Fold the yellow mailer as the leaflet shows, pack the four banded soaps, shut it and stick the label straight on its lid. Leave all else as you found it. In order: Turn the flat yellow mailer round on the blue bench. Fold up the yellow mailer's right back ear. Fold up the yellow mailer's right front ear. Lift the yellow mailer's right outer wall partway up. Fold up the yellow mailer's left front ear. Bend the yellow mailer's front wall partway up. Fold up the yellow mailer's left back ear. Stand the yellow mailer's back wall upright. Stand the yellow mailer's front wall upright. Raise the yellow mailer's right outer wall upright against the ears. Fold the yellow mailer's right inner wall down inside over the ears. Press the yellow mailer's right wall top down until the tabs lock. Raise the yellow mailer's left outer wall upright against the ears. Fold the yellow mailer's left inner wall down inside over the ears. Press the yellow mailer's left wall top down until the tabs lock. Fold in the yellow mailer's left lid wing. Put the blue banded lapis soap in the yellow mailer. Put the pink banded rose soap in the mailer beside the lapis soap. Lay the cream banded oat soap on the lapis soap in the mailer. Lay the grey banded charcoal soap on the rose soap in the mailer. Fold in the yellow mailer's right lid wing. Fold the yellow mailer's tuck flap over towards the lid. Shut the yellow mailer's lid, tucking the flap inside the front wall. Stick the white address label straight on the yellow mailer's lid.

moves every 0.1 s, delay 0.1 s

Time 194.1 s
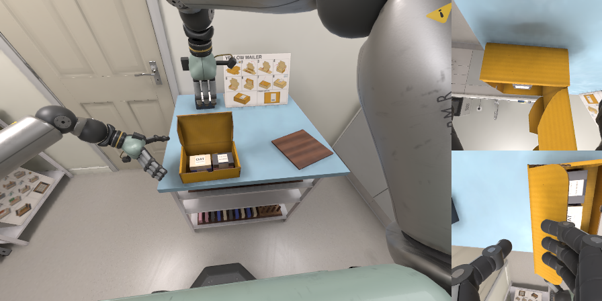C547 R487568375498598521513521403035t500473645i523526647m500526647r477526647e540500302 L447614347578562510487500599126t500596631i523402632m500401631r477402632e369568266 E494547

Lt500502499i500506505m500508505r500507505
L511507500t500490508i500514509m500514509r500514509
L524518501t500496504i500501501m500502501r500501501
L531523502i500500499m500498498r500500499
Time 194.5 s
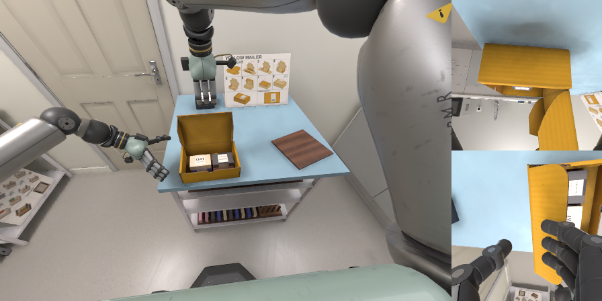C547 R487568375498598521513521403035t500473645i523526647m500526647r477526647e541500303 L452618348578562510487500599126t500594632i523409636m500408636r477409636e370570268 E494547

L529521503t500499500i500504502r500504502
R502500498 L523517502t500495504i500509506m500502501r500510506
R501500497 L516512500t500492506i500510506m500507504r500510506
R501501497499500501500 L509505500t500489508i500508505m500510506r500510506
